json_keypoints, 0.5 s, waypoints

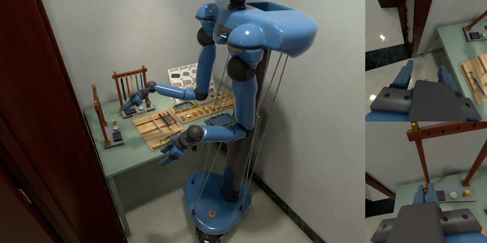R 598 -250 1066, 86 21 -47, 23 -97 0, 11. L 420 222 1064, 62 -23 -75, -23 -97 11, 62. Base. Camera 490 962 1851, -17 -77 -61, -97 23 -1
{"right": {"points": [495.0, -275.3, 1122.5, 594.4, -235.5, 1066.2, 601.6, -265.2, 1066.2]}, "left": {"points": [345.5, 249.5, 1153.1, 411.0, 182.0, 1068.1, 429.6, 261.1, 1058.9]}, "base": [0.0, 0.0, 0.000]}

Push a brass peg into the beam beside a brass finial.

{"right": {"points": [541.2, -277.3, 1121.6, 658.1, -248.6, 1117.3, 661.2, -268.4, 1117.2]}, "left": {"points": [345.7, 249.5, 1153.0, 411.2, 182.2, 1068.0, 429.7, 260.9, 1058.9]}, "base": [0.1, 0.1, 0.000]}
